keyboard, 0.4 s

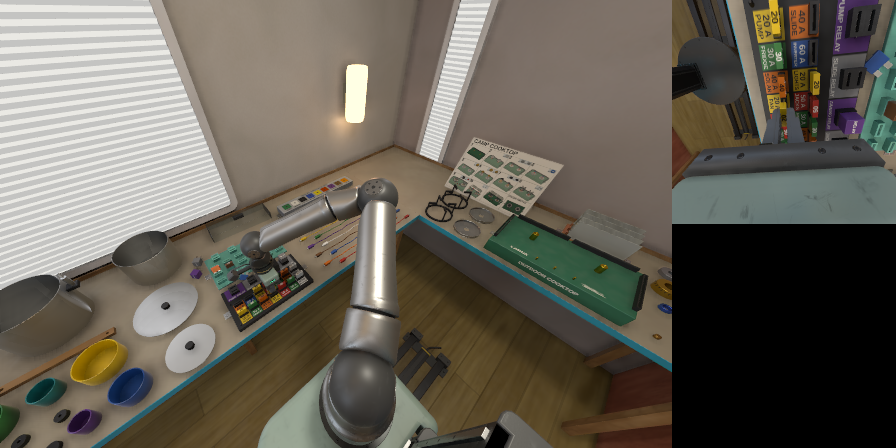R -228 698 421, 1 100 0, -64 0 77, 7. Base. Camera 772, 0 68 73, 100 0 0

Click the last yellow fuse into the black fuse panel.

> f3 x7
